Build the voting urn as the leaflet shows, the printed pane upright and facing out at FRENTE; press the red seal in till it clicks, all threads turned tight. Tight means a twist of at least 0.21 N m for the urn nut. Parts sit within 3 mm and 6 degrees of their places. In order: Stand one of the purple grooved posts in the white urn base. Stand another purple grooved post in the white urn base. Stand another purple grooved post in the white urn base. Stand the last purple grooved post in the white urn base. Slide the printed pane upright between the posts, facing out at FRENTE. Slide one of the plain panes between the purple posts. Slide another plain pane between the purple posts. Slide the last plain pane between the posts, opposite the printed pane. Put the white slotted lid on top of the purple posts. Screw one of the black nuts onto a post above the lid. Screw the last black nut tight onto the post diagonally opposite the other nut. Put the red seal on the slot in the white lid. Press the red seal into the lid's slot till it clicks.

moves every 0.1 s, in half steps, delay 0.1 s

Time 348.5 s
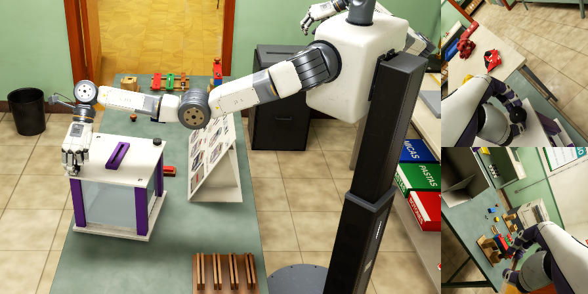C533 R596676747475590536405485472022t515528624i524565625m506566625r490541566l479539559e695674711 L398721561500600500518500598021t515471624i524435625m506436625r490460561l479460555e486679581

L500500500500548500500t502483495i499509497m500508497l500500498
L500502500500572500500t502485496i499508498m500506498r500499497l500500498
L498502501502592499500t501488497i499506498m500505498l500499498
L498502501503604501500t501490497m500504498
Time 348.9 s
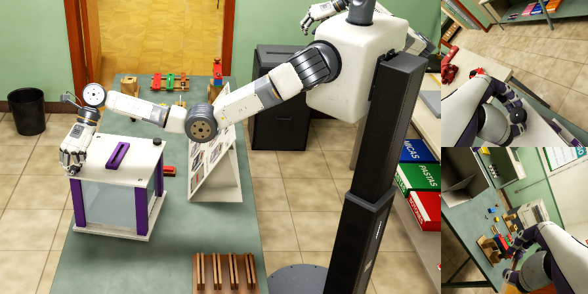C533 R596676747475590535405485472022t515528624i524565625m506566625r490541566l479539559e695674711 L398721561500600500544500590021t515472624i524435625m506436625r490460558l479460553e491688577

L500502500501608502500i499506498r499499499
L500502500501610502500i499505499m500504499l500499499
L500500500500610500500t501486496i499507498m500506498r499498499
L499500503500612500500t502479494i498511497m500509497
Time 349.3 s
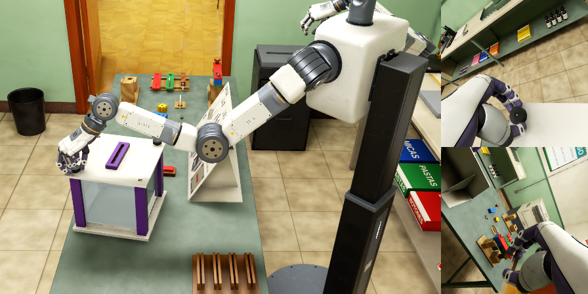C533 R596676747475590536405485472022t515528624i524565625m506566625r490541566l479539559e695674711 L398721561500600500595500531022t515472624i524435625m506436625r490458556l478458551e499698566

L499500503500610500500t502478493i498512496m500510496
L501500502503612501500
L501500502503608501500t502480494i499511497
L501500502503602501500t502481494i499510497m499508497
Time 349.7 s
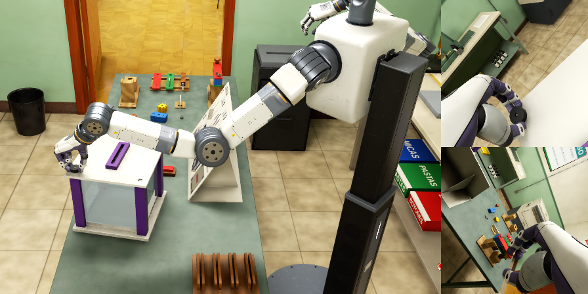C533 R596676747475590536405485472022t515528624i524565625m506566625r490541566l479539559e695674711 L398721561500600499592500460021t515472624i523435625m506436625r490457556l478458551e499694554

L501498502502584499500
L501498502502562499500t502483495
L501498502500540500500i499509498m500507498
L501498502501520502500t502484496
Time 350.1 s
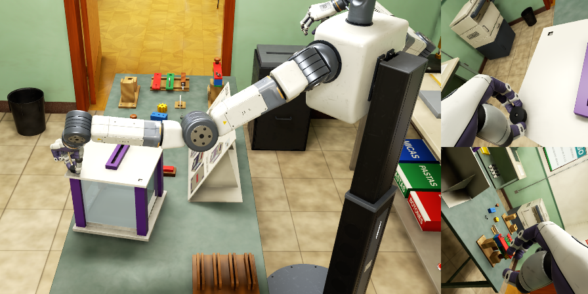C533 R596676747475590536405485472022t515528624i524565625m506566625r490541566l479539559e695674711 L398721561501600500563500422021t515472624i524435625m506437625r490457556l478458551e490680551

Lm500506498
Lt501486496i498508498
Lt501488497i498507498m500504498
Lt501492498i499505499m500503499
Lt500497500i500502500m500501500
Lt500501500i501499500m500499500
Lt500503500i501497500m500497500
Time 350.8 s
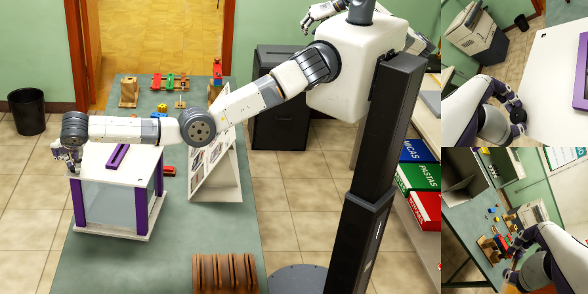C533 R596676747475590536405485472022t515528624i524565625m506566625r490541566l479539559e695674711 L398721561500600501556501417023t515473625i524435626m506436626r490457556l478458551e488676552

Lt500504500i500495500m500495500
Lt501508500i500491500m500490500r500502504l500502504
Lt500505500i500494500m500492500r500501503l500501503
Lt500503500m501495500r500502507l501502506
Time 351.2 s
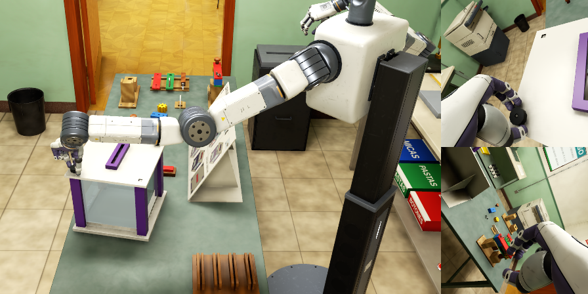C533 R596676747475590536405485472022t515528624i524565625m506566625r490541566l479539559e695674711 L398721561500600501556500417036t515479625i524428626m506428626r490458558l478459552e488677552

Lm501499500r500500504
Li499500500r500500504l500500503
Lr500500502l500500502
Lr500500502l500500502
L500500500500498500500l501501502
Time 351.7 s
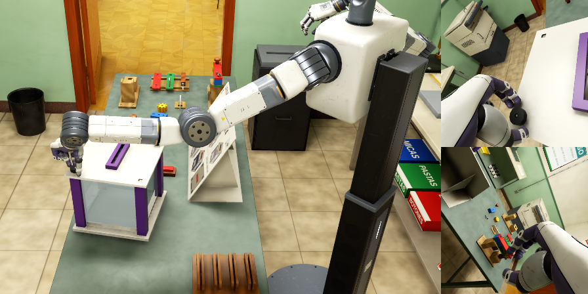C533 R596676747475590536405485472022t515528624i524565625m506566625r490541566l479539559e695674711 L398721561500600501556500417040t515481625i523426626m507426626r490459564l478460558e488677552

L500500500500484500500r500500502
L500502500500466500500r500501501
L500502500499442498500
L500502500499424498500
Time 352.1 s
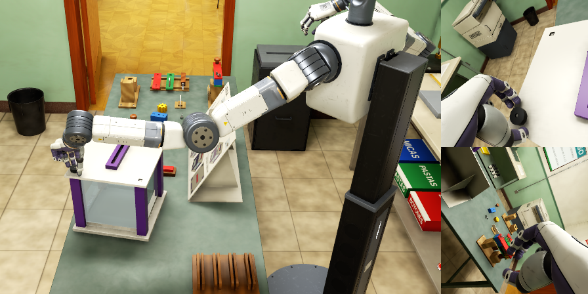C533 R596676747475590536405485472022t515528624i524565625m506566625r490541566l479539559e695674711 L398721561500600500567500426040t515481625i523426626m507426626r490459566l479461559e490681551

L501500502500408500500e547572512
L501500502500400500500
L501500502500394500500
L498500501498392501500
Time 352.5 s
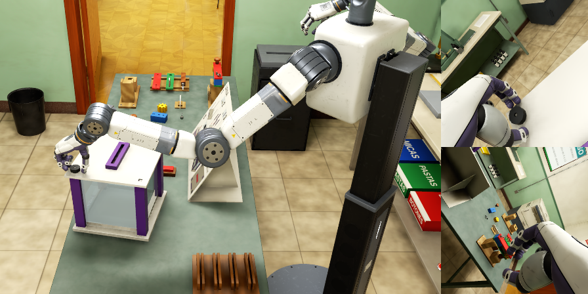C533 R596676747475590536405485472022t515528624i524565625m506566625r490541566l479539559e695674711 L398721561500600501598500478040t515481625i523426626m507426626r490460566l479461559e499694553

L498500501497392499500
L498500501499392498500
L498500501499392498500
L499500503499394498500
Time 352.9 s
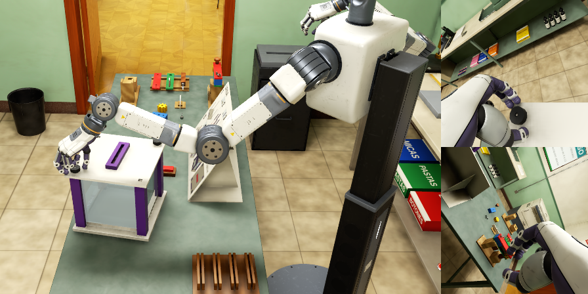C533 R596676747475590536405485472022t515528624i524565625m506566625r490541566l479539559e695674711 L398721561500600501588500547040t515481625i523426626m507426626r490460566l479461559e500698563

L499498503497402499500
L501498502497412499500
L500500500499430498500
L500500500499450498500
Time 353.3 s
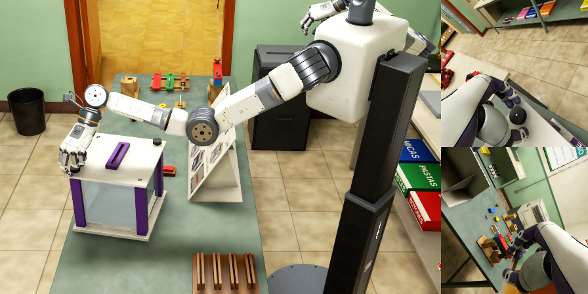C533 R596676747475590536405485472022t515528624i524565625m506566625r490541566l479539559e695674711 L398721561499600500543500590040t515481625i523426626m507426626r490460566l479461559e492690576

L500500500499474498500
hold
hold
L500498500500500500500
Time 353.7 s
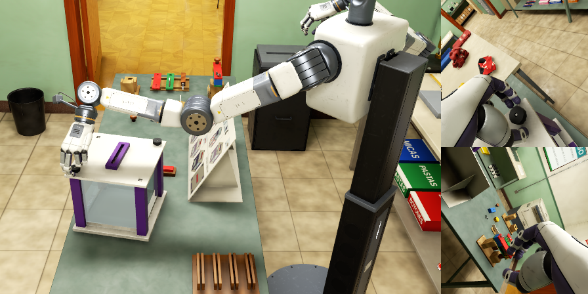C533 R596676747475590536405485472022t515528624i524565625m506566625r490541566l479539559e695674711 L398721561500600500528500596040t515481625i523426626m507426626r490460566l479461559e488683579

hold
L500500500t500494500i500507500m500506500
hold
Li500507500m500506500
Lt500495500i500505500m500506500
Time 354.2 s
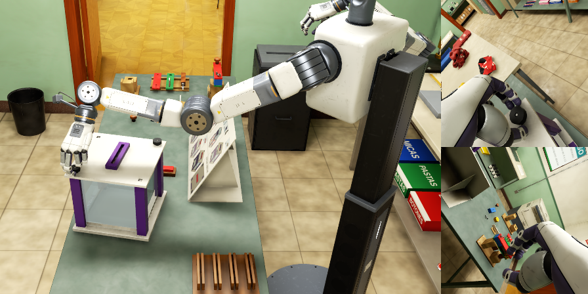C533 R596676747475590536405485472022t515528624i524565625m506566625r490541566l479539559e695674711 L398721561500600500528500596031t515477625i523431626m507430626r490460566l479461559e488683579

Lt500495500i500502500
L500500500t500496499i500504499m500502499
Lt501484495i499510497m499507497r500500498l500499498
Lt503474490i498515494m499512494r500500497l501500497
Lt503476491i498514495m499511495
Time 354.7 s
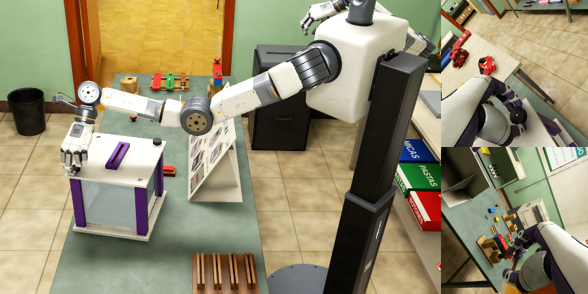C533 R596676747475590536405485472022t515528624i524565625m506566625r490541566l479539559e695674711 L398721561500600500528500596023t515472624i524434626m506434625r490460565l479461559e488683579

Lt503476492i498515496m500511496r500500497l501499497
Lt503473490i498517495m500512495r500500497l501499498
Lm500513495l500500498
L500500500500508500500t503476491i497515495m500511496r500499497l500500498
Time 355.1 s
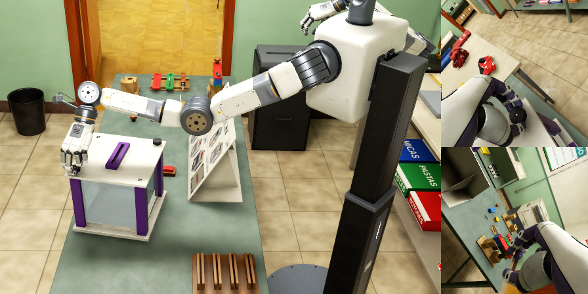C533 R596676747475590536405485472022t515528624i524565625m506566625r490541566l479539559e695674711 L398721561500600500528500596021t515471624i524435626m506436625r490460561l479460555e488683579

L500500500500522500500t502480494i497512496m500508497l500500498
L500500500500544500500t502484496i498510497m500506498r500499497l500499498
L500500500502566499500t502487496i499509497m500505498l500499498
L500500500502584499500t501489497i499508498m500504499r500499498
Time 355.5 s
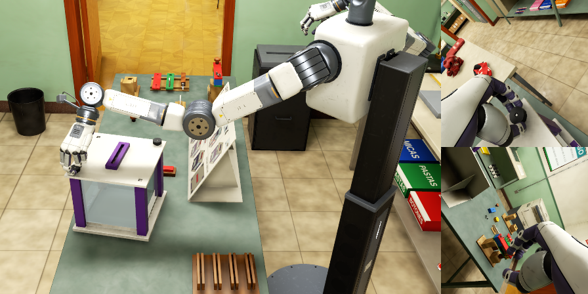C533 R596676747475590536405485472022t515528624i524565625m506566625r490541566l479539559e695674711 L398721561500600500541500591021t515472624i524435626m506436625r490459558l479460553e491687577

L500500500501596502500t501491498i498507498m500503499l500499499
L500500500501602502500t501490498i498508498m500504499r500499499l500499499
L501500502501604502500t501487496i498509497m500505498r500499499
L501500502500602500500t501485496
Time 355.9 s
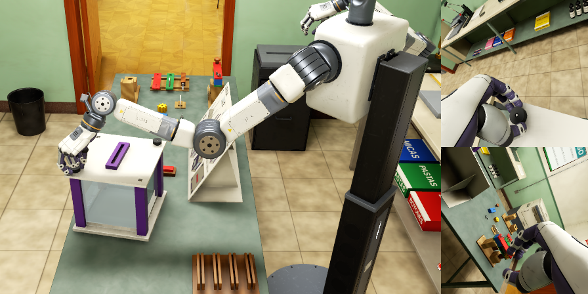C533 R596676747475590536405485472022t515528624i524565625m506566625r490541566l479539559e695674711 L398721561500600500586500552022t515473624i524435626m506436625r490458557l478459551e499697567

L501500502500604500500t501486496
L500500500502604499500t502484495i498511497m500507497
L501500502503606501500t502481494i498512496m500508497
L501500502503600501500t502480494i498513496
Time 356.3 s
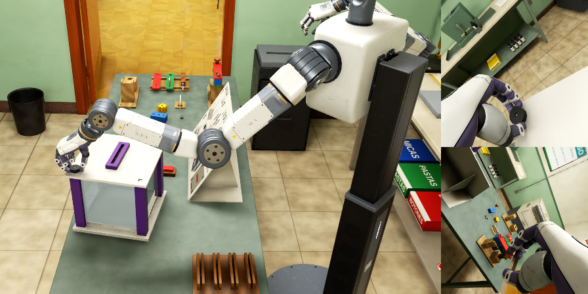C533 R596676747475590536405485472022t515528624i524565625m506566625r490541566l479539559e695674711 L398721561500600499599500486022t515472624i524435626m506436625r490457556l478458551e500696555

L501498502503592501500m500508497
L501498502502576499500t502479494
L501498502501558502500t502480494
L501498502501536502500
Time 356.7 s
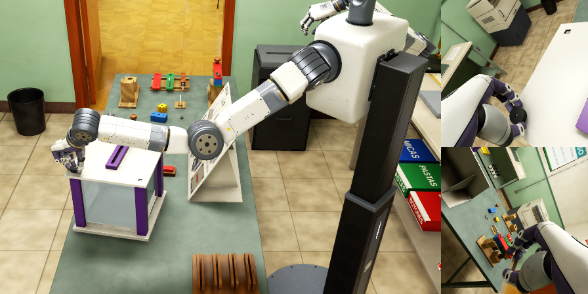C533 R596676747475590536405485472022t515528624i524565625m506566625r490541566l479539559e695674711 L398721561500600500573500432021t515472624i524435625m506436625r490457556l478458551e493684550

L503498501500518500500t501481494
Lt501482495i498512497m500507498
Lt501483495i498511497m500506498
hold
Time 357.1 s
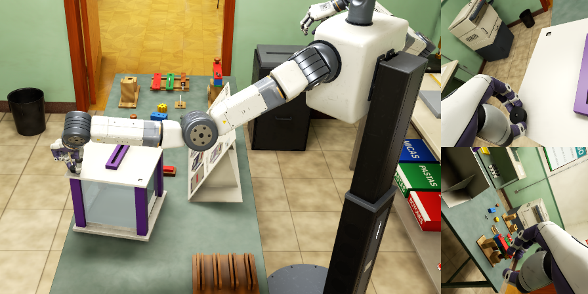C533 R596676747475590536405485472022t515528624i524565625m506566625r490541566l479539559e695674711 L398721561500600500561500421021t516472624i524435626m506436625r490457556l478458551e490679551

Lt500488497i499508498m500504499
Lt500496499i500503499m500502499
Lt500501500i500499500m500499500
Lt500503500i500497500m500497500
Lt500505500i500495500m500495500
Lt500508500i500491500m500491500r500500503l501502504
L500500500t500506500i500493500r500501504l500501503
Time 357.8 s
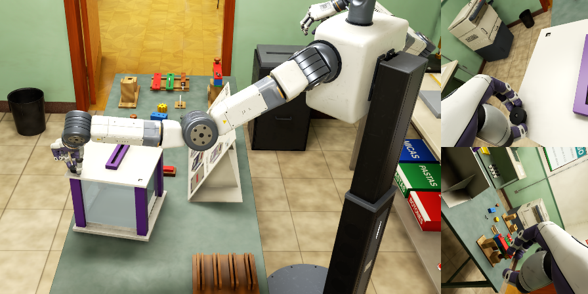C533 R596676747475590536405485472022t515528624i524565625m506566625r490541566l479539559e695674711 L398721561500600500561500421030t515476624i524431626m506432625r490457556l478458551e490679551

Lt500503500i500497499m500496500r500502507l501502506
Lr500501504l500501503
Lr499499504l500500503
Lr500500502l500500502
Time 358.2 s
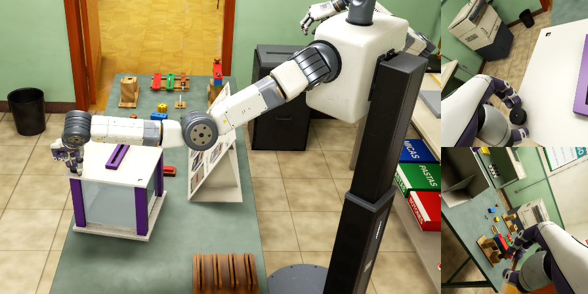C533 R596676747475590536405485472022t515528624i524565625m506566625r490541566l479539559e695674711 L398721561500600500561500421040t515481624i524426625m506426625r490459562l478461557e490679551

Lr500500502
L500500500500498500500
L500500500500484500500r500501501l501500501
L500500500500468500500r500501501
L500502500500446500500
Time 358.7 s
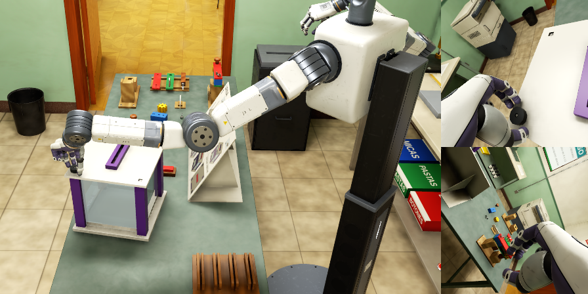C533 R596676747475590536405485472022t515528624i524565625m506566625r490541566l479539559e695674711 L398721561500600500566500425039t515481624i524426625m506426625r490459565l479461559e490680551

L500500500500426500500r500500501l500500501
L500500500500410500500e543566514
L501500502500402500500
L499502503500398500500
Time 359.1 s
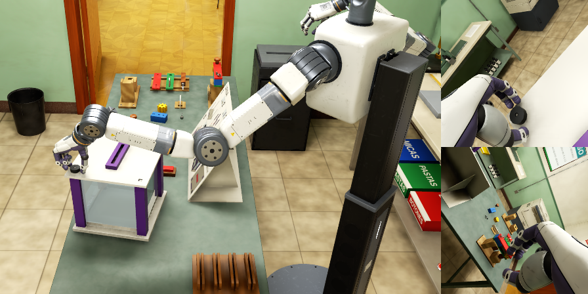C533 R596676747475590536405485472022t515528624i524565625m506566625r490541566l479539559e695674711 L398721561500600500594500466039t515481624i524426625m506426625r490459566l479461560e498692551

L498500501497398499500
L498500501497396499500
L498500501499398498500
L498500501500396500500
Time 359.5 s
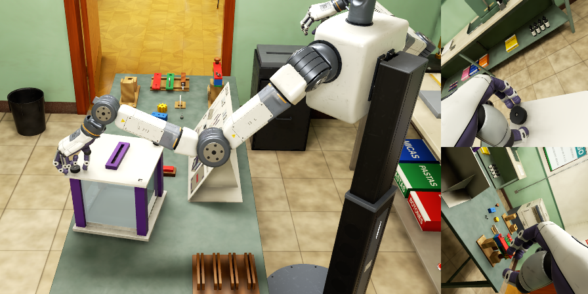C533 R596676747475590536405485472022t515528624i524565625m506566625r490541566l479539559e695674712 L398721561500600500595500533039t515481624i524426625m506426625r490459566l479461560e500698559

L498500501499398498500
L499500503497406499500
L499498503497414499500
L501498502499434498500
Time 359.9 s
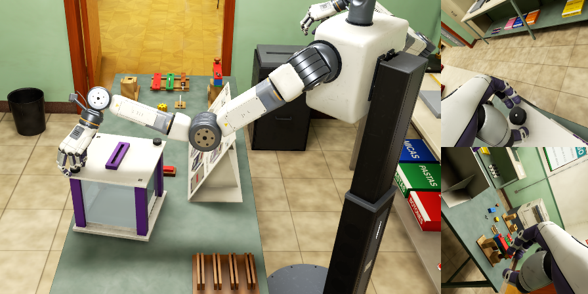C533 R596676747475590536405485472022t515528624i524565625m506566625r490541566l479539559e695674712 L398721561499600500555500583039t515481624i524426625m506426625r490459566l479461560e494693572

L500498500499454498500
L502500499499476498500
hold
hold
